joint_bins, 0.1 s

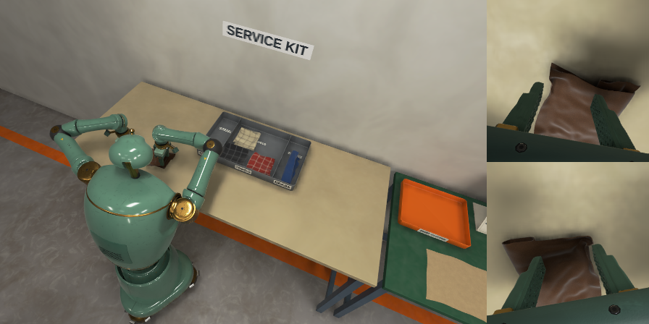R joints 129 5 -96 101 138 -94 25, 432 63 53, -1 6 -100, -99 -13 1, 58. L joints 121 71 -87 132 146 -115 19, 409 265 53, -5 -10 -99, 99 13 -6, 58. Torso joints 149. Base. Camera -350 -621 1287, 60 17 -78, 36 -93 7

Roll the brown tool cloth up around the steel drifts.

127 128 128 120 130 124 122 148 127 127 129 123 125 127 124 148 128 128 128 128
